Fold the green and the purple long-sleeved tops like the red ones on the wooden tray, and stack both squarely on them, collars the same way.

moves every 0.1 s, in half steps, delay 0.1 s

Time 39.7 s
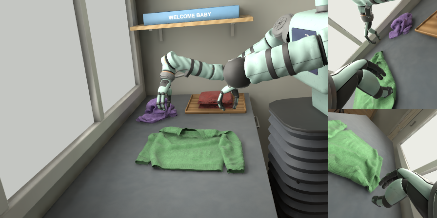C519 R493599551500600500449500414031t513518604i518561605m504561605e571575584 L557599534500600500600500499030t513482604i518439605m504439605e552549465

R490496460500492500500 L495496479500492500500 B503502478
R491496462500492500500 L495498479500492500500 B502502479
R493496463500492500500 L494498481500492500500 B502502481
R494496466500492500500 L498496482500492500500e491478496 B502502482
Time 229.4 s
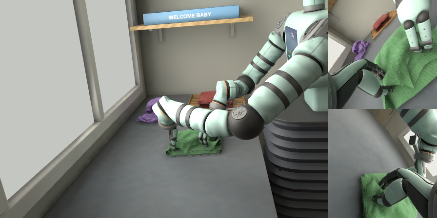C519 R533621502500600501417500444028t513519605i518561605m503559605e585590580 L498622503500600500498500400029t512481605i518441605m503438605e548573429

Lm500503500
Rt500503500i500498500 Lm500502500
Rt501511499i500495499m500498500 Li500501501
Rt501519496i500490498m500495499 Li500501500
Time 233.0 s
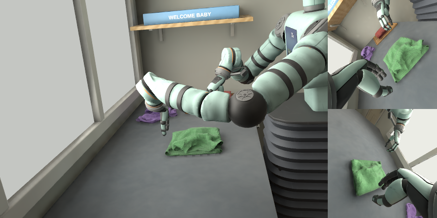C519 R543596533500600500413500451026t512520604i518559605m503559606e593584605 L492597482500600500490500401026t513480605i518442605m503441605e545559416

B493519482
B490527476
B487535469
B485542463
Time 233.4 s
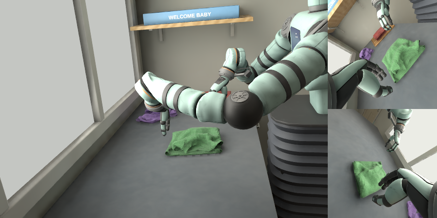C519 R547596529500600500410500457026t512520604i518559605m503559606e599584598 L493597481500600499484499401026t513480605i518442605m503441605e542559412

R501496496 B484548457
B483553452
B481557448
B480561446
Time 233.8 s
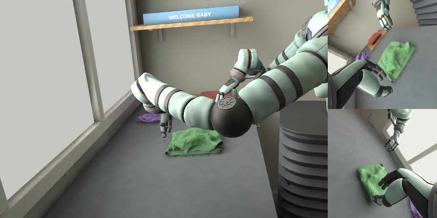C519 R553595517500600500405500470026t512520604i518559605m503559606e614584580 L493597477500600499470499405026t513480605i518442605m503441605e533559402

B479564443
B479565442
B479565442
B479564443
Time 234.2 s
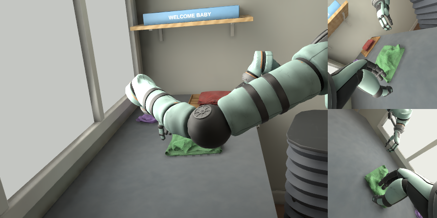C519 R559595500500600500401500487026t512520604i518559605m503559606e630584552 L493597472500600500454500411026t513480605i518442605m503441605e519559392

B480562444
B481559447
B482555451
B483550455
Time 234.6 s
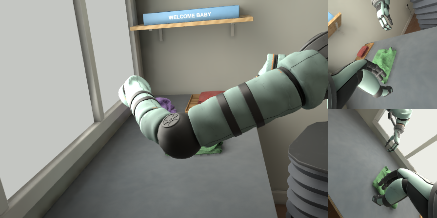C519 R562595484500600500400500504026t512520604i518559605m503559606e640584523 L492597467500600500440500420026t513480605i518442605m503441605e504559384

B485544460
B487537467
B489530473
B492522480
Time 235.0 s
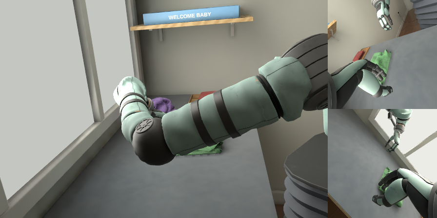C519 R562595473500600500401500515026t512520604i518559605m503559606e645584501 L490597464500600500431500428026t513480605i518442605m503441605e492559380

B495514487
hold
hold
hold
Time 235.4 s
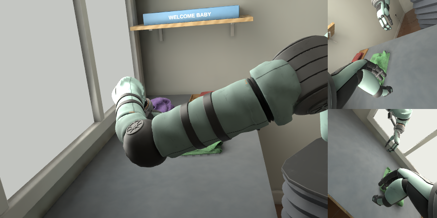C519 R562595470500600500402500519026t512520604i518559605m503559606e646584493 L490597463500600500428500430026t513480605i518442605m503441605e488559379

hold
hold
R497496497500502500500t500498500i500502500m500502500 L501496498t500502500i500498500m500498500
R494498500500506500500t500495500i500505500m500506500 L503496503500496500500t500505500i500494500m500494500
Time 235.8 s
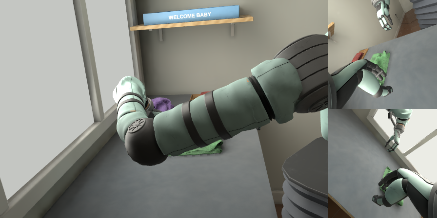C519 R562595471500600500402500519026t512520604i518559605m503559606e646584494 L490597464500600500428500430026t513480605i518442605m503441605e488559379

R488498504500512500500t500495500i500505500 L505498510500494500500
R483498506500518500500 L505498515500492500500
R478498507502524501500 L506498519500488500500m500499500
R471498508501530503500 L507498522502486501500
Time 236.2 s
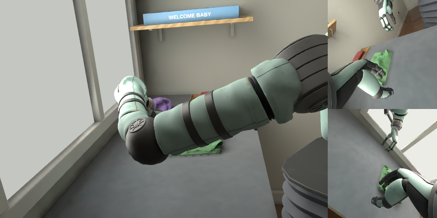C519 R559596472500600500404500529036t512515604i518564605m503564606e642585493 L491597467500600499432500426036t513485605i518436605m503436605e489559381

R469498509501532503500 L508498524502486501500
R470500510502532501500 L508500524503486499500
R472502513501532503500 L508502524503486499500
R473502515501530503500 L507502526503488499500
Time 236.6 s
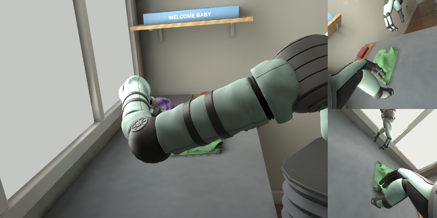C519 R551596474500600501414499552037t512515604i518564605m503564606e634586489 L492598472501600501441501419037t513485605i518436605m503436605e490560383

R475502516501530503500 L509502527502490501500
R475502516501530503500 L509504527502488501500
R476504519503528503500 L509506527503490499500
R478504519504528501500 L508506524503492499500
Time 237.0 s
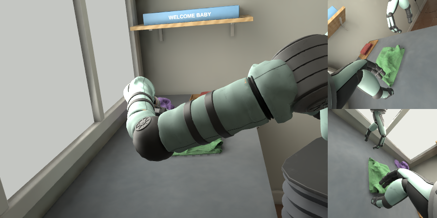C519 R545597478498600502429498570037t512515604i518564605m503564606e626588484 L493599478501600502448502415037t513485605i518436605m503436605e491561387

R480506520504528501500 L508506524504492500500
R482506519503528503500 L510508525504492500500
R482506519503526503500 L510510525503492499500
R482508519503526503500 L509510527503494499500
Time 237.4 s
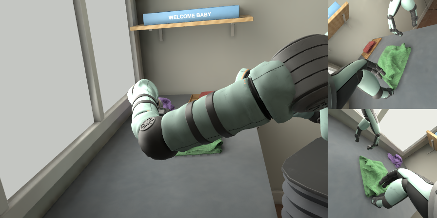C519 R540599483498600504445496584037t512515604i518564605m503564606e620588479 L495602484502600504453505412037t513485605i518436605m503436605e493562391

R483510521506526502500e478492496 L509510527504496500500
R485510522506524502500e479490498 L510510525504496500500
R488510521503524503500e481492495 L510510525504498500500
R488514521503524503500 L507514526504498500500
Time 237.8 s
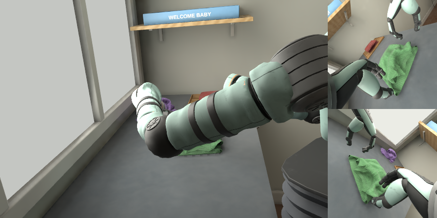C519 R536602488498600507463492592037t512515604i518564605m503564606e615587477 L496605490503600507456507410037t513485605i518436605m503436605e496564396

R490526526506526502500 L511522528505500498500
R490538531506526502500 L513530528505500498500
R494546526506518502500 L511538521504500500500
R498550516504510501500 L508540514503500499500
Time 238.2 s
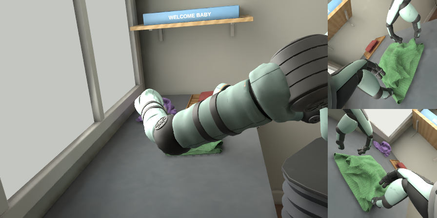C519 R533610494498599511481489598037t512515604i518564605m503564606e612586475 L498611497505599510457511411037t513485605i518436605m503436605e501566402

R502544507 L505536504
R504534501500502500500e503496510 L503530499
R503522499 L503520499
R503510499 L503510499
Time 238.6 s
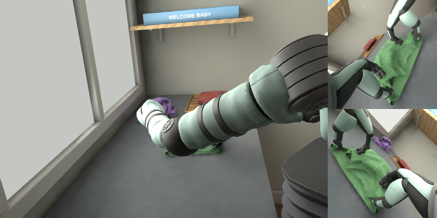C519 R533619495498599512484488598037t512515604i518564605m503564606e612586476 L498619498506599511456512411037t513485605i518436605m503436605e505569405

R503502499
hold
L503496499
R501498498
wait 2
